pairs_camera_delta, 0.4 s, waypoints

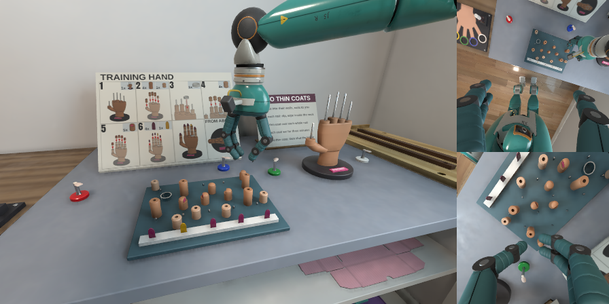R 38 2 436, -1 93 38, -85 -21 48, 18, tips 0 -17 145, 12 17 146, -12 17 146. L -95 -218 158, 0 93 38, 88 -18 44, 126, tips 0 75 145, 12 -74 147, -12 -74 147. Base. Head -28 22. Camera 262, 0 -93 -38

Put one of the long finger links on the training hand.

R: position x=+3 y=+27 z=+7 rotation rx=-0.1 ry=+0.0 rz=+0.0 grip=+4 thumb thumb_x=+0 thumb_y=-2 thumb_z=+1 index index_x=+0 index_y=+1 index_z=+1 middle middle_x=+0 middle_y=+1 middle_z=+1 | L: position x=+0 y=+0 z=+0 rotation rx=+0.0 ry=+0.0 rz=-0.1 | base forward=+0 left=+0 turn_left=+0.0 | head pan=-0.8 tilt=-0.7
